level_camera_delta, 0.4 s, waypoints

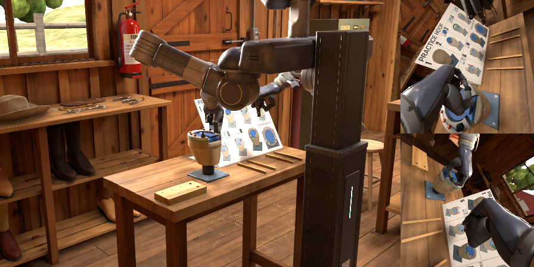R 238 376 1761, -17 97 19, -98 -16 -6, 0, tips 21 44 80, 17 48 125, 7 44 74, -10 40 66, -22 39 60. L 65 427 1651, 0 100 -1, -19 -1 -98, 3, tips 18 -33 106, 19 -59 107, 7 -44 64, -9 -41 57, -21 -40 52. Base. Camera 1394, 0 25 97, 100 1 0

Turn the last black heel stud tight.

R500500500t500500500i500500500m500500500r500500500l500500500 L500501502500549500497t501492496i501509495m500499499r499497498l500499499 B500500500
